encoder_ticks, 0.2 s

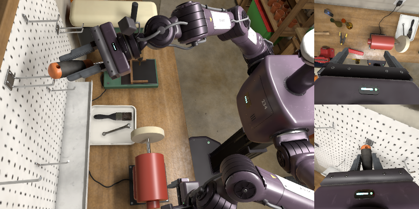R joints 134 -6 -105 32 -45 4 -78, 758 59 1713, 94 29 -21, 35 -86 38, 33. L joints 163 43 -147 93 -78 38 124, 512 347 1427, 26 0 -97, 0 -100 0, 110. Torso joints 931. Camera 639 366 2122, -14 -45 -88, -99 9 11
3567,1980,857,2406,1532,2090,1161,33,3906,2532,381,3111,1157,2480,3459,110,931

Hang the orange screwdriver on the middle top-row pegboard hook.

3562,1987,858,2422,1537,2080,1164,0,3906,2532,381,3111,1157,2480,3458,110,931
